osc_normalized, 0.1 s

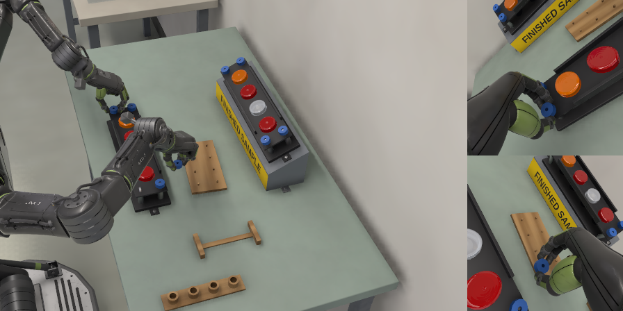R 525 -133 94, 1 0 -100, 85 52 0, 18, tips 15 31 123, 24 64 125, 6 63 124, -10 41 57, -21 40 52. L 414 167 73, 0 -1 -100, -100 5 0, 17, tips 14 -31 124, 24 -64 125, 6 -63 125, -10 -43 56, -22 -42 51. Base. Camera 211 -1257 1261, 28 66 -70, 94 -35 5

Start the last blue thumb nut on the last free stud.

[-0.094, -0.028, 0.010, 0.002, 0.003, -0.107, 0.94, 0.000, 0.000, 0.000, 0.000, 0.000, 0.000, 0.000, 0.000, 0.000, 0.000, 0.000, 0.000, 0.000, 0.000, 0.000, 0.000, 0.000, 0.000, 0.000, 0.000, 0.000, 0.94, 0.000, 0.000, 0.000, 0.000, 0.000, 0.000, 0.000, 0.000, 0.000, 0.000, 0.000, 0.000, 0.000, 0.000, 0.000, 0.000, 0.000, 0.000]
